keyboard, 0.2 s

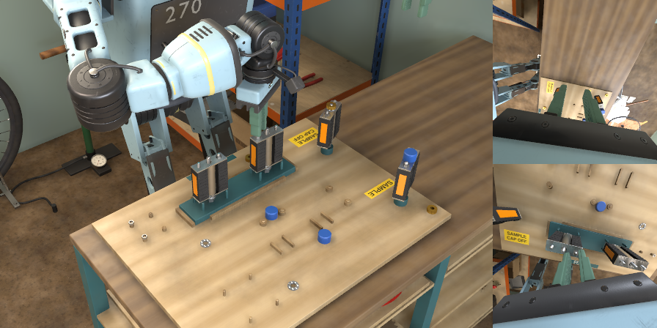R 23 762 1042, 0 100 0, -42 0 -91, 15. L 347 586 1219, 0 100 0, 62 0 -78, 32. Base. Camera 1762, 0 64 77, 100 0 0

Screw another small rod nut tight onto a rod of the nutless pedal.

R> q24
